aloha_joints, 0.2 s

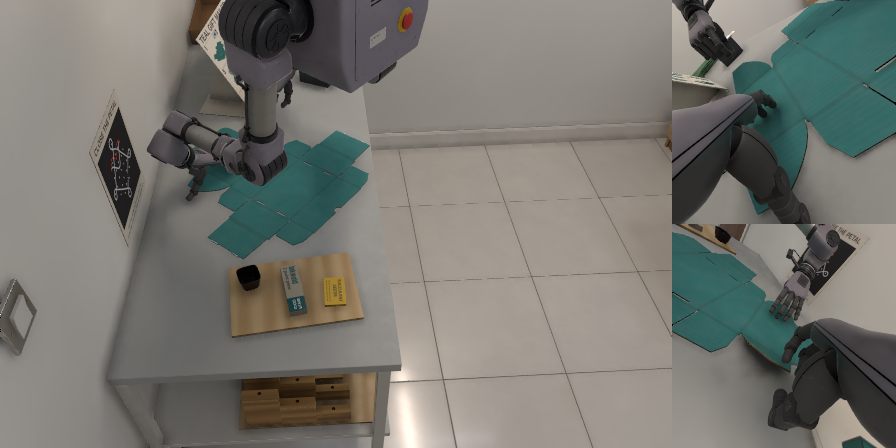R joints 11 7 81 55 -90 -88, 434 -174 57, 1 19 -98, 4 98 19, 20, tips 15 22 109, 23 71 109, 5 44 74, -11 40 66, -27 38 59. L joints 4 -3 82 34 -85 -90, 389 149 1, 0 0 -100, -5 100 0, 96, tips 13 37 107, 29 -132 105, 5 -132 108, -19 -133 102, -45 -124 83. Torso joints 702. Base. Camera -674 860 1110, 45 -53 -72, -77 -64 -2
[0.069, -0.048, 1.437, 0.594, -1.485, -1.567, 1.00, 0.013, 0.037, 0.107, 0.029, -0.132, 0.105, 0.005, -0.132, 0.108, -0.019, -0.133, 0.102, -0.045, -0.124, 0.083, 0.186, 0.118, 1.417, 0.958, -1.577, -1.530, 0.21, 0.015, 0.022, 0.109, 0.023, 0.071, 0.109, 0.005, 0.044, 0.074, -0.011, 0.040, 0.066, -0.027, 0.038, 0.059, 0.702, 0.000, 0.000, 0.000]

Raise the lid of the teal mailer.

[-0.008, -0.049, 1.591, 0.572, -1.557, -1.526, 1.00, 0.015, 0.037, 0.107, 0.029, -0.132, 0.104, 0.005, -0.132, 0.107, -0.019, -0.133, 0.102, -0.045, -0.125, 0.082, 0.217, 0.213, 1.289, 1.094, -1.545, -1.632, 0.22, 0.016, 0.021, 0.109, 0.023, 0.071, 0.109, 0.005, 0.044, 0.074, -0.011, 0.041, 0.066, -0.027, 0.038, 0.059, 0.703, 0.000, 0.000, 0.000]
